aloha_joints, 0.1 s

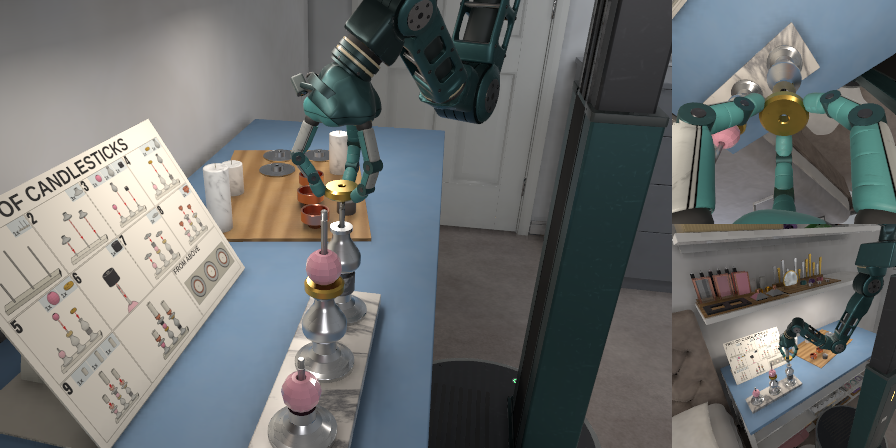R joints -68 15 116 -26 -99 -149, 274 349 990, 0 0 -100, -91 -42 0, 43, tips 0 -30 152, 26 15 152, -26 15 152. Torso joints 757. Base. Camera 112 1040 1285, 21 -87 -45, -97 -24 1
[-1.182, 0.270, 2.030, -0.455, -1.725, -2.602, 0.29, 0.000, -0.030, 0.152, 0.026, 0.015, 0.152, -0.026, 0.015, 0.152, 0.757, 0.000, 0.000, 0.000]

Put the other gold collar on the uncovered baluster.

[-1.183, 0.260, 2.018, -0.454, -1.705, -2.592, 0.19, 0.000, -0.018, 0.148, 0.010, 0.006, 0.145, -0.010, 0.006, 0.145, 0.757, 0.000, 0.000, 0.000]
